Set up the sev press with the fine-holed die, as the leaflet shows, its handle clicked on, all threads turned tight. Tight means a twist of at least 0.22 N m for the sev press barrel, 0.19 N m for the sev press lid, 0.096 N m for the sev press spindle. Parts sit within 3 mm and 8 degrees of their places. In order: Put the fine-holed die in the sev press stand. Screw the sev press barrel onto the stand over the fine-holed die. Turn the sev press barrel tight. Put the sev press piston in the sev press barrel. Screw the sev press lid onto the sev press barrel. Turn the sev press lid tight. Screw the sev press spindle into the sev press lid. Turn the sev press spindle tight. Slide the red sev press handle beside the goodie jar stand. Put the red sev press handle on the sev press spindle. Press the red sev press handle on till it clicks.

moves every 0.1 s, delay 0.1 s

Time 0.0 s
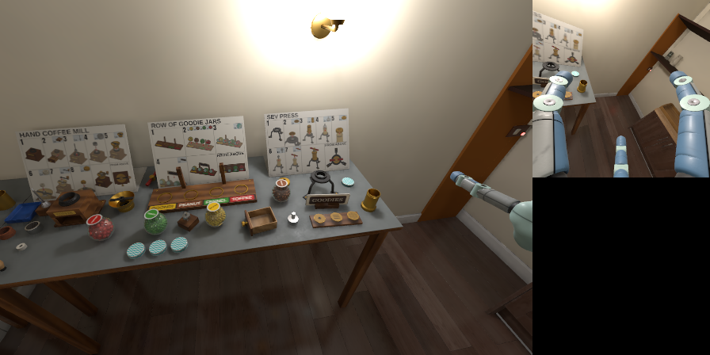C540 R596560314543528586589500455142t500418647i571541647m429541647e527519188

hold
B502501501
B507505505
B515511510
B523517515
B530522520
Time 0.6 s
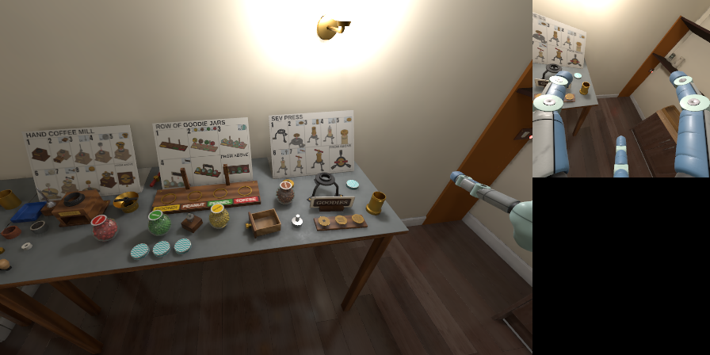C540 R596560314543528586590501455142t500418647i571541647m429541647e527519188

B535526524
B540529527
B544532529
B547535532
B549537534
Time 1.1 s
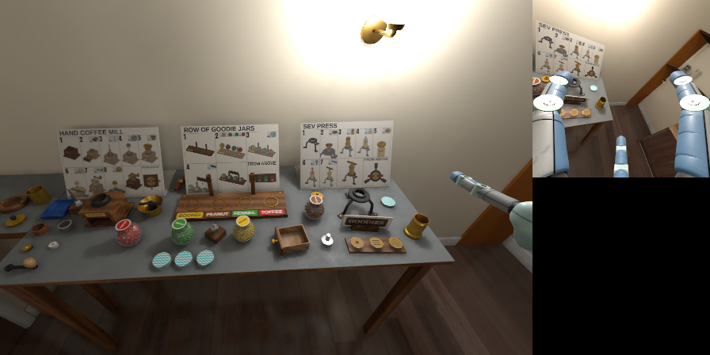C540 R596560314543528586589500455142t500418647i571541647m429541647e528519186

B551538535
B549537534
B548537533
B547536532
B543532529
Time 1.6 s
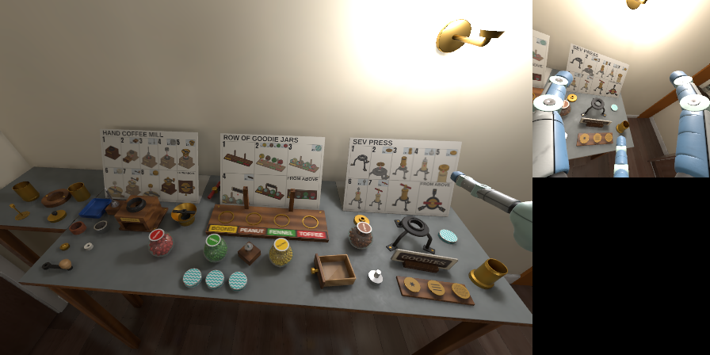C540 R596560314543528586589500455142t500418647i571541647m429541647e528519186

B539529527
B534525523
B527519518
B521515514
B514510510
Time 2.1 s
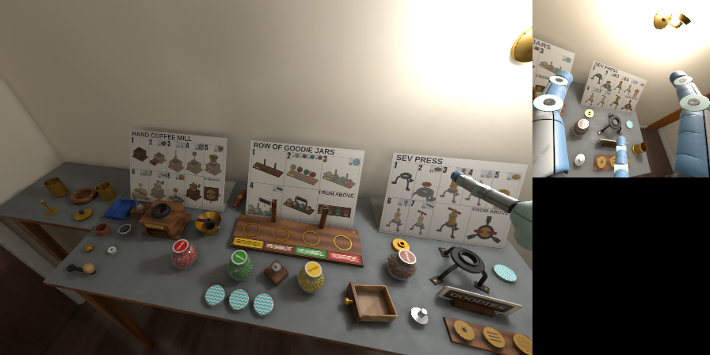C540 R596560314543528586589500455142t500418647i571541647m429541647e528519187

B507505505
hold
hold
hold
hold
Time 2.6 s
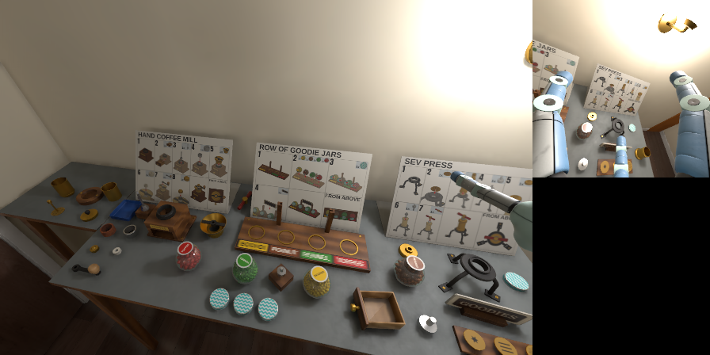C540 R596560314543528586589500455142t500418647i571541647m429541647e527519189

R509503500498503501500t500502500i498499500m502499500
R520507497495507501500t500512500i490494500m510494500
R531512494492510502500i490494500m510494500
R539515491489513503500t500510499i491495499m509495499
R544519487487515505500t500507499i491495499m509495499
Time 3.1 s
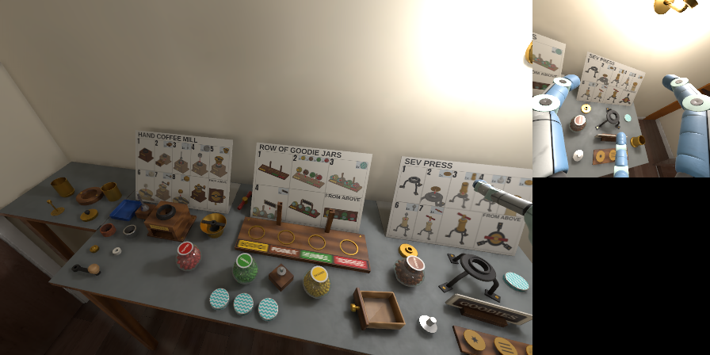C540 R606564312551537578584498446125t500429647i561535647m439535647e528517194

R546522483486516507500t500506500i490495500m510495500
R545524479485515509500t500506500i489494500m511494500
R543525476485515510500t500506500i489494500m511494500
R540528473485515512500t500507500i490494500m510494500
R537530470485514514500t500508500i490494500m510494500
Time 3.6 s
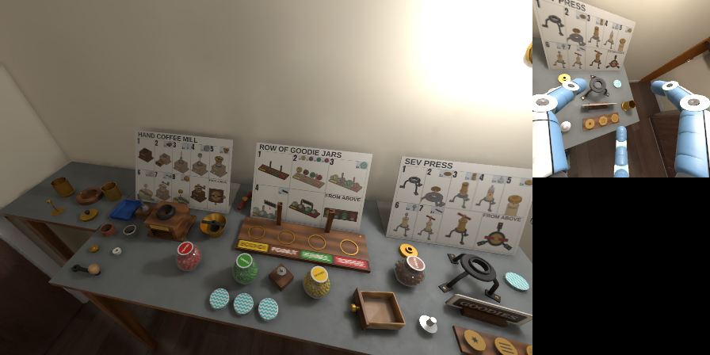C540 R630578302561563548567492426096t500439646i546527647m454527647e533512211

R533531469486513517500t500508500i490494500m510494500
R530533468487512520500t500509500i490494500m510494500
R528536470488511522500t500509500i496497500m504497500
R527538476490509523500t500511500i496497500m504497500
R528543487492507522500t500512500
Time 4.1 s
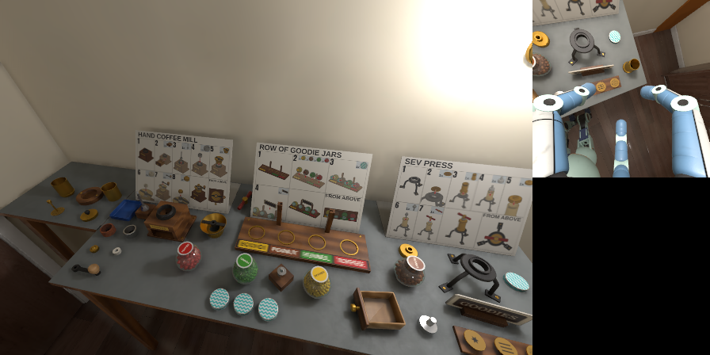C540 R647598285540590518552494415069t500453646i534520647m466520647e550511230

R529550498493504519500t500507499i488493497m512493497
R525554504494502514500t500503500i499500500m501500500
R519556505496502511500t500508498i490495497m510495497
R514558504497501509500t500502500i504503501m496503501
R511558503497500508500t500500501
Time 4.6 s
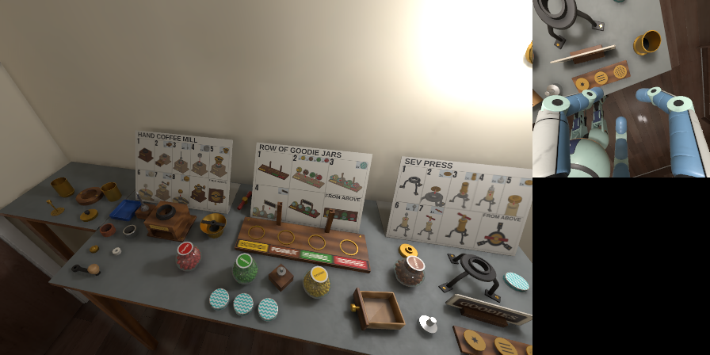C540 R659627284511599505548499412048t500465645i526515645m474515645e582520247

R507552502497500506500
R503545501498500504500
R501536501498500503500
R500525501499500502500
R500513500
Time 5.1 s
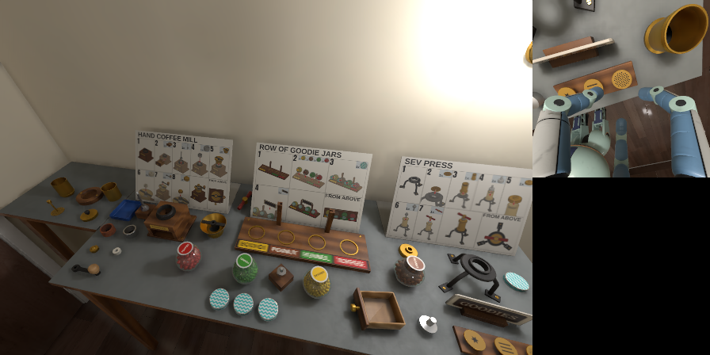C540 R662652285500600500548500412057t500463647i531518646m469518646e600534256

hold
hold
hold
hold
R501505502
R502512503
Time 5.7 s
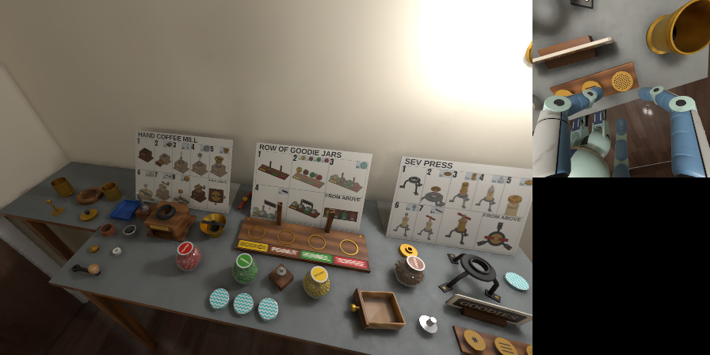C540 R662654285500600500548500412057t500463647i531518646m469518646e602535257

R504519504
R505524505
R504525504
R502523502t500506499i496498500m504498500
R500517500
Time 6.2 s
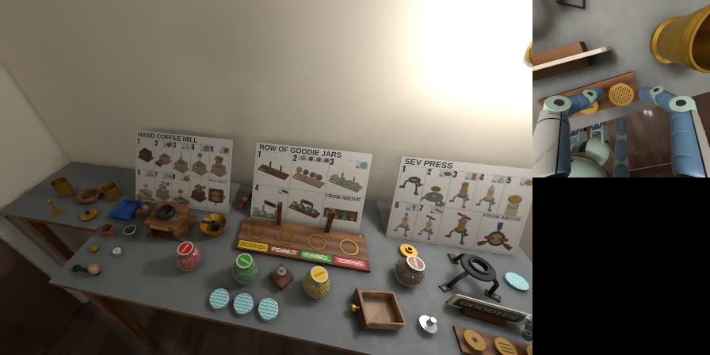C540 R664664287500600500548500412057t500463647i531518646m469518646e607542261

R499512499t500505500i496498500m504498500
R500506500t500504500i496498500m504498500
Rt500504500i497498500m503498500
Rt500505500i497498500m503498500
Rt500504500i497498500m503497500
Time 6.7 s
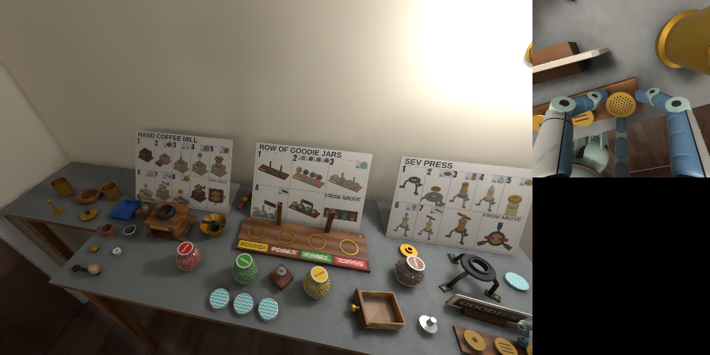C540 R664670287500600500548500412044t500470646i526515646m474516646e609545262

Rt500499500i499499500m499500500
Rt500503498i495497498m505497498
R500498500t500508497i490494496m510494496
R500488500500498500500t500512496i487492494m514492494
R499476502500494498500i488493495
R497468510503482492500m513492495
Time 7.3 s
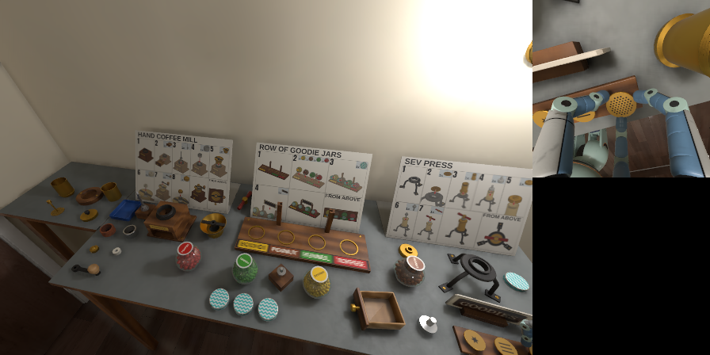C540 R664666287501600500550500413040t500473646i524514646m476515646e608544261

R494467518506469485500
R493470523507462479500
R492474525507460476500
R493476527502458477500
R494477528496456480500
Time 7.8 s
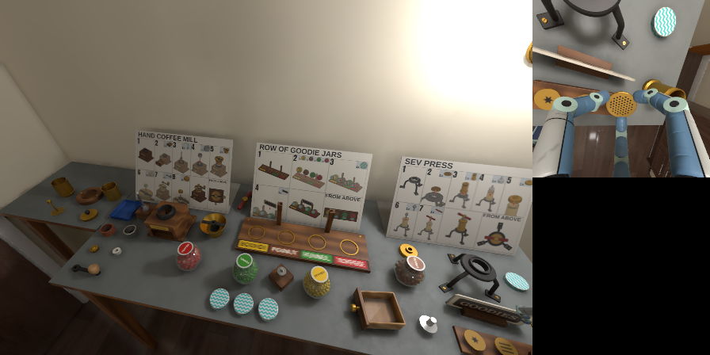C540 R661650299529594520589481458040t500473646i524514646m476514646e593529258

R494479531491454484500
R494479533487453487500
R494480533484453492500
R494481534481454497500
R495483534479457504500
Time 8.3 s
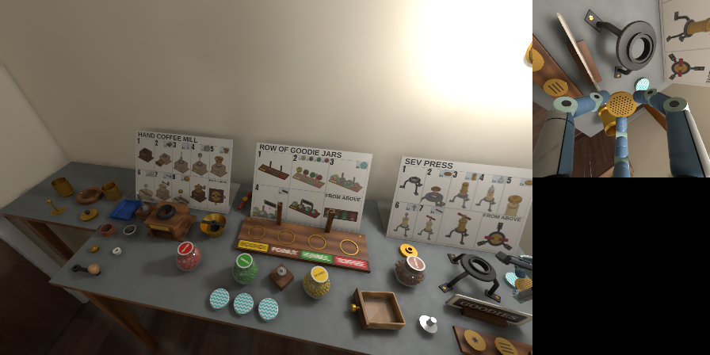C540 R658638316530592527580461545040t500473646i524514646m476514646e585526259

R496485535477459510500
R496488533479464512500
R496493531484470512500
R496500524490478508500
R497506516495484504500
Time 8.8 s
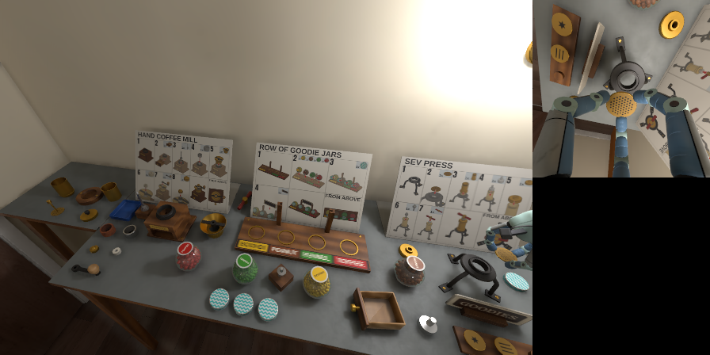C540 R654632333503600503533496594040t500473646i524514646m476514646e594539272

R499505508498492502500
R500502502
hold
hold
hold
